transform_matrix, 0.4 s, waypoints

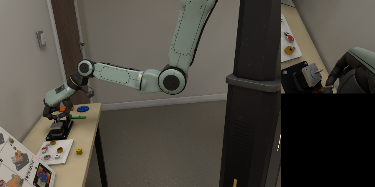R 556 362 899, 35 4 -94, 27 95 14, 0, tips 23 43 128, 25 65 131, 8 54 76, -13 51 67. Base. Camera -307 644 1313, 69 -62 -36, -68 -73 -6
matrix: -0.897 0.269 0.352 0.556 0.301 0.953 0.039 0.362 -0.325 0.141 -0.935 0.899; gripper: 0.000; thumb: 0.023 0.043 0.128; index: 0.025 0.065 0.131; middle: 0.008 0.054 0.076; ring: -0.013 0.051 0.067
base: 0.000 0.000 0.000

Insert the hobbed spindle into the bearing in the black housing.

matrix: -0.897 0.269 0.352 0.556 0.301 0.953 0.039 0.362 -0.325 0.141 -0.935 0.891; thumb: 0.023 0.048 0.126; index: 0.026 0.060 0.128; ring: -0.013 0.051 0.068
